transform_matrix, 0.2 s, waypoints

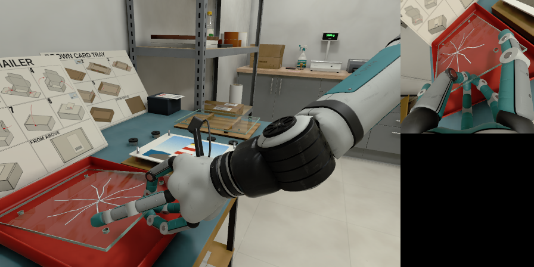R 610 549 58, 84 8 -54, -54 -5 -84, 3, tips 0 -3 143, 90 -29 145, 7 10 145, -8 10 145, -90 -29 144. Base. Camera 360 818 315, 47 -81 -34, -86 -51 3
matrix: 0.098 -0.541 0.835 0.610 -0.995 -0.052 0.083 0.549 -0.001 -0.840 -0.543 0.058; gripper: 0.003; thumb: 0.000 -0.003 0.143; index: 0.090 -0.029 0.145; middle: 0.007 0.010 0.145; ring: -0.008 0.010 0.145; little: -0.090 -0.029 0.144
base: 0.000 0.000 0.000

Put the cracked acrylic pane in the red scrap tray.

matrix: 0.098 -0.672 0.734 0.610 -0.995 -0.071 0.068 0.549 0.006 -0.737 -0.675 0.054; gripper: 0.024; thumb: 0.000 0.025 0.116; index: 0.089 -0.029 0.146; middle: 0.008 -0.014 0.131; ring: -0.009 -0.014 0.131; little: -0.089 -0.029 0.145
